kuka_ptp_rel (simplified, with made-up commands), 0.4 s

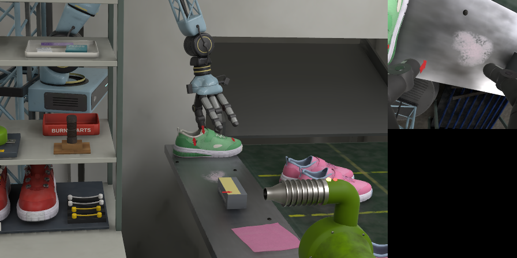R joints -9 23 -3 135 -25 14 89, 556 27 159, 18 -10 -98, 51 -84 18, 88, tips 0 -57 176, 30 125 157, 0 54 178, -30 124 158. Torso joints 517. Base. Camera 610 -2107 802, -5 95 -30, 100 6 4

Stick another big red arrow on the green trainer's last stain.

PTP_REL {A1 0.40, A2 -2.00, A3 6.65, A4 -1.10, A5 13.85, A6 9.11, A7 5.26}
GRIP(88.8)
